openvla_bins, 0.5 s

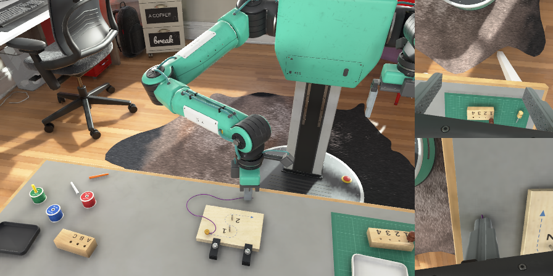R 108 151 916, 4 78 63, -6 63 -78, 0. L 453 -55 830, 4 78 63, 95 17 -26, 110. Camera 1488, -4 -78 -63

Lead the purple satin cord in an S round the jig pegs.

122 88 88 129 133 132 0 128 128 128 128 128 128 255
